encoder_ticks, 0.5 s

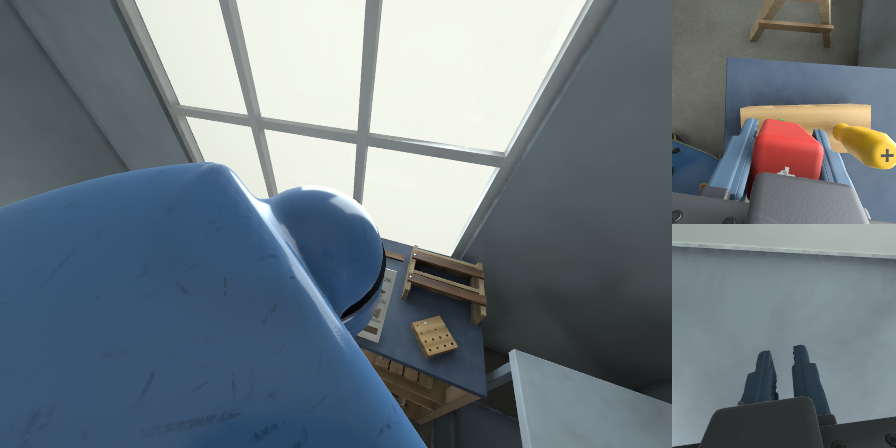R joints 26 32 81 -1 -102 1, 596 -468 1083, 17 -10 -98, -45 -89 2, 18. L joints 97 14 99 -12 -95 33, -28 698 1033, -25 25 -94, 73 68 -1, 46. Torso joints 835. Base. Head 71 43. Camera 57 77 1766, 23 69 -68, 95 -32 0
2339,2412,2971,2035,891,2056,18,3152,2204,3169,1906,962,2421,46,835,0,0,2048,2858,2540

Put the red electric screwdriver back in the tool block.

2340,2412,2971,2036,891,2055,18,3153,2200,3170,1908,969,2423,66,835,0,0,2048,2857,2540
